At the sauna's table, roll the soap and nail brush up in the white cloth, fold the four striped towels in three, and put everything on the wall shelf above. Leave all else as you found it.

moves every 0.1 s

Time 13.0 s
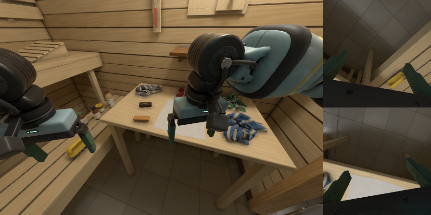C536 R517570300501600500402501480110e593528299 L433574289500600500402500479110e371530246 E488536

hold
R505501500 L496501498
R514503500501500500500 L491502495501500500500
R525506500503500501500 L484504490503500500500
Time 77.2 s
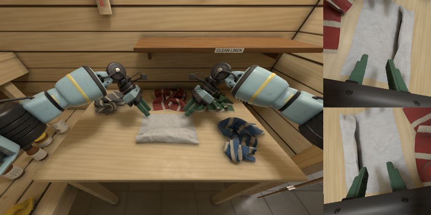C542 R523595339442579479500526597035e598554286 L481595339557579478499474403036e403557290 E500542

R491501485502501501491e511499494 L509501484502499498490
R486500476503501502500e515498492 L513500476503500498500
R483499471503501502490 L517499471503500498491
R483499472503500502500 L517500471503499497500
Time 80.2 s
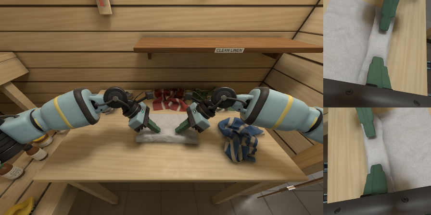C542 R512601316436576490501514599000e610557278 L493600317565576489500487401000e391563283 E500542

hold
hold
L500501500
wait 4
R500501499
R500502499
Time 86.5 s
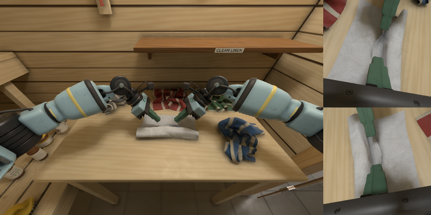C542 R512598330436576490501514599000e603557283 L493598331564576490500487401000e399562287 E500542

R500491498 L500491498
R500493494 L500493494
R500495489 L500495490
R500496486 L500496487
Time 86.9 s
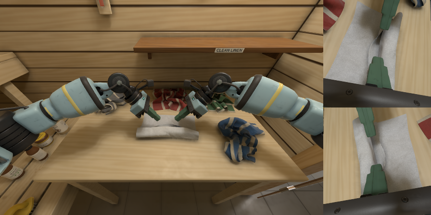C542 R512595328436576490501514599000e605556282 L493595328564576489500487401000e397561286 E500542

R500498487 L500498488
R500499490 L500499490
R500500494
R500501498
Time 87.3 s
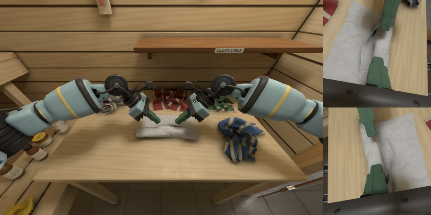C542 R512594323436576490501514599000e607556280 L493594324564576490500487401000e395561285 E500542

L500501500
hold
hold
R500503500 L500506498
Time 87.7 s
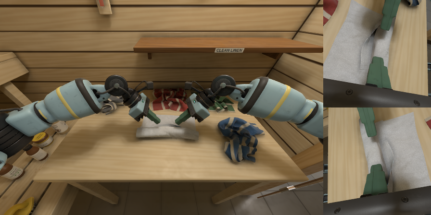C542 R512594323436576490501514599000e607556280 L493594324564576489500486401000e395561285 E500542

R499507499 L500512496
R499511499 L500515497
R500512500 L500513499
R500509501 L500509500
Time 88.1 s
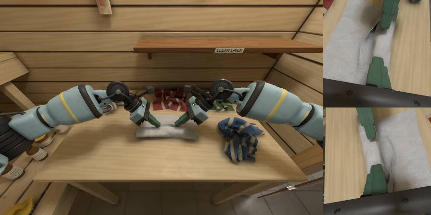C542 R511598323436576490501514599000e607558280 L493600323565576489500486401000e395564285 E500542

hold
hold
hold
hold
L500501500
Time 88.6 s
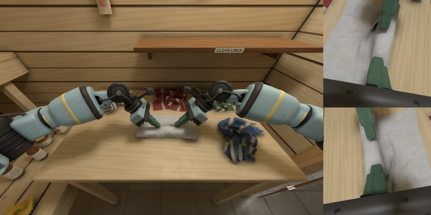C542 R511599323436576490501514599000e607558280 L493601323564576489500487401000e395564284 E500542

R500501499
L500502500
R501502499
L500502500
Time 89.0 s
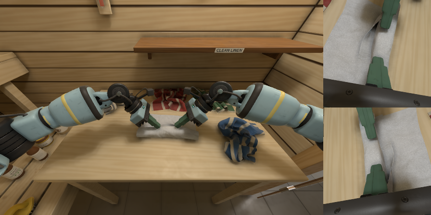C542 R511600323436576490501514599000e607559280 L493601323564576489500487401000e395565284 E500542

R500501500
R500501500 L500501500
L500501500
R500501500 L500502500
L500502500
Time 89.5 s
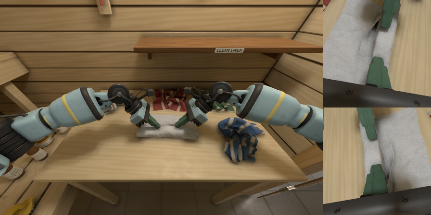C542 R511600323436576490501514599000e607559280 L493602323564576489500487401000e395565284 E500542

hold
L500502500
hold
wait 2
R500501501 L500501500
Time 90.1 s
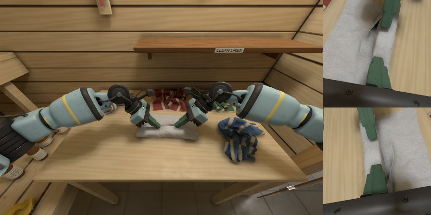C542 R511600323436576490501514599000e607559280 L493602323565576490500487401000e395565284 E500542

R500501502 L500501502
R500501503 L500500504
R500501504 L500500505
R500502505 L500501506
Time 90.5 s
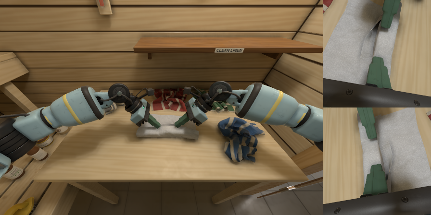C542 R512600324436576490501514599000e606559280 L493602325565576489500486401000e395565285 E500542

R500502504 L500501506
R499502504 L500501505
R499502504 L500501505
R500502504 L501501505
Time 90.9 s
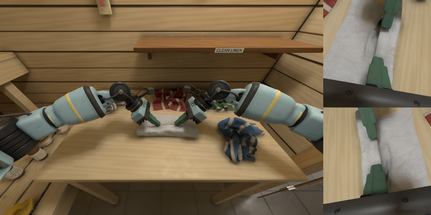C542 R511600326436576490501514599000e605559281 L493602327564576489500486401000e397565285 E500542

R500502504 L501502505
R499502504 L500502505
R499503504 L500502505
R500503503 L500503505
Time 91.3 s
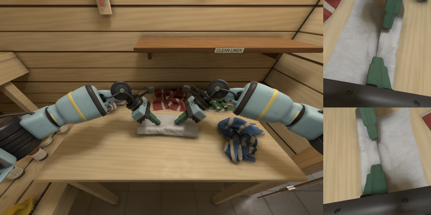C542 R511601328436576490501514599000e604559282 L493603329565576489499486401000e398565286 E500542

R500503503 L500503505
R499503503 L500503504
R499502504 L500503504
R500502503 L500503503
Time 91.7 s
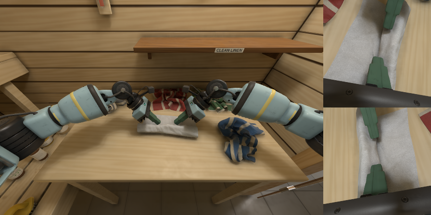C542 R511602329436576490501514599000e603560282 L493604331565576489500486401000e399566286 E500542

R500502503 L500502503
R500502503 L500503503
R500503503 L500503503
L500502502
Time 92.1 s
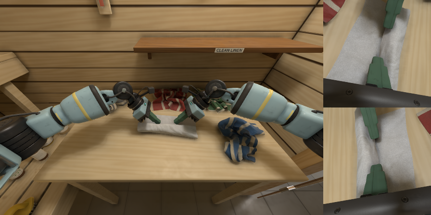C542 R511603330436576490501514599000e602560283 L493605332564576489499486401000e400566287 E500542

R500501501
hold
hold
R500500502 L500500502
R500501505 L500501505
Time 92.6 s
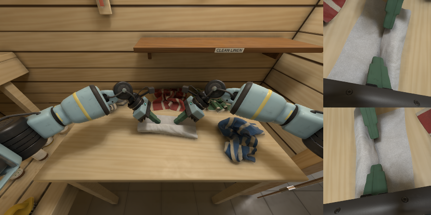C542 R511603331436576490501514599000e602561283 L493605333564576489500486401000e400566287 E500542

R500500509 L500500507
R500499511 L500499508
R500496510 L500496507
R500495508 L500494506
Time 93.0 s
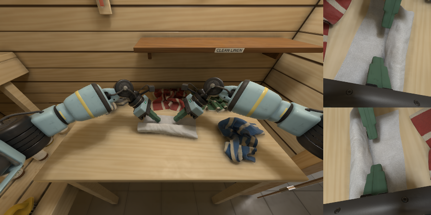C542 R511603335436576490501514599000e600560284 L493605336564576489499486401000e402566288 E500542

R500493504 L500491503
R500491501 L500488501
R500490500 L500487500
R500491500 L500487499
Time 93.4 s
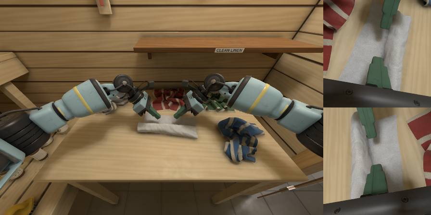C542 R511599336436576490501514599000e599559285 L493600336564576489500486401000e403564288 E500542

R500493497 L500490497
R500495495 L500493495
R500497493 L500497493
R500498493 L500498493
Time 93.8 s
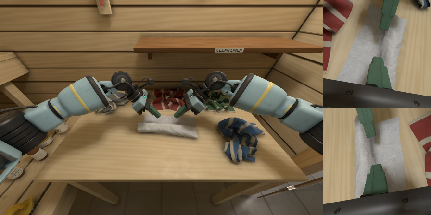C542 R511597334436576490501514599000e600558284 L493597335564576490500487401000e401562288 E500542

R500499496
L500500499
R500500500
hold
R500500498 L500500498
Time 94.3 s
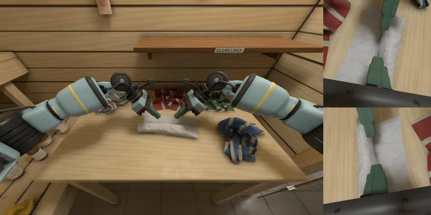C542 R511596333436576490501514599000e601558284 L493596333564576489500487401000e401562288 E500542

R500502491 L500500492
R500505485 L500501487499500500500
R500510487 L500506489
R500513494 L500511495
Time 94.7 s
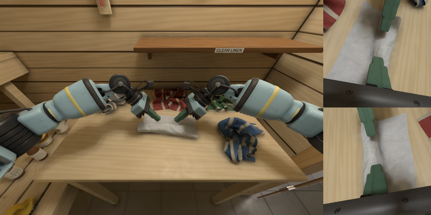C542 R511598329436576490501514599000e604559282 L493597330564576489500486401000e398563287 E500542

R500509499 L500509499
R500503501
hold
L500501500500500501500
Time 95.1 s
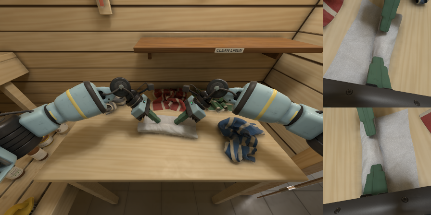C542 R511601328436576490501514599000e604560282 L493599329564576489500486401000e398564286 E500542

hold
hold
R500501500
hold
R500501499
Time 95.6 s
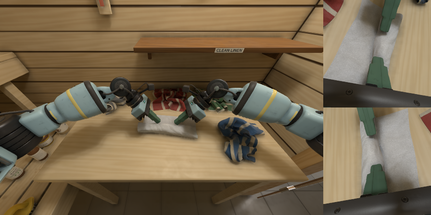C542 R511601328436576490501514599000e604560282 L493599329564576489500486401000e398564287 E500542

R500501499
R500502500
hold
R500501500
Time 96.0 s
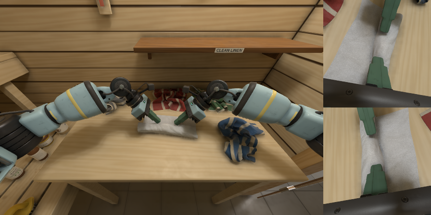C542 R511602328436576490501514599000e604560282 L493599329564576489500486401000e398564287 E500542

R500501499
hold
R500502500 L500501500
hold
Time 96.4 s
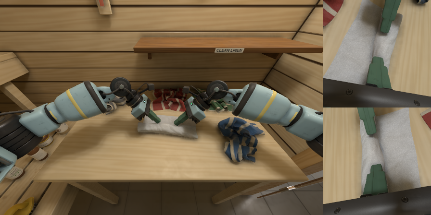C542 R511602328436576490501514599000e604561282 L493599329564576489500486401000e398564287 E500542

R500502500
hold
hold
hold
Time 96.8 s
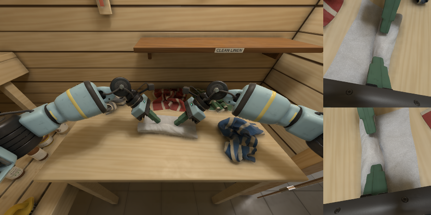C542 R511602328436576490501514599000e604561282 L493599329564576489500486401000e398564287 E500542

R500501501 L500501501
R500500503 L500501503
R500500504 L500501504
R500500505 L500500505
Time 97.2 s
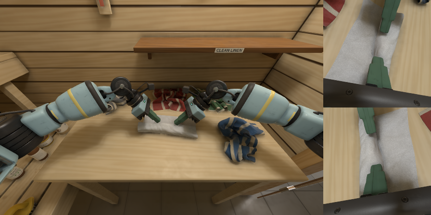C542 R511602329436576490501514599000e603561282 L493600330564576489500486401000e399564287 E500542

R500501505 L500500505
R500501505 L500500505
R500501506 L500501505
R500501506 L500502505
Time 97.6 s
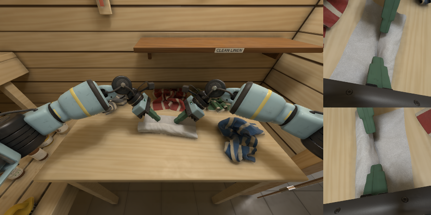C542 R512603331436576490501514599000e602561283 L493600332564576489500486401000e400564287 E500542

R500502505 L500502505
R500503504 L500502505
R499503505 L500503505
R500503505 L500503504
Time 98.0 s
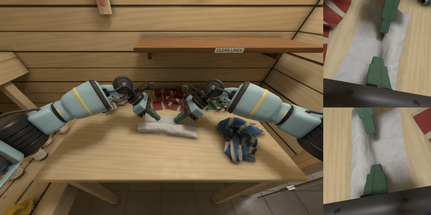C542 R511604334436576490501514599000e600562284 L493601335564576489500486401000e402564288 E500542

R500504504 L500503504
R500504504 L500504505
R500504505 L500504504
R500505504 L500504504
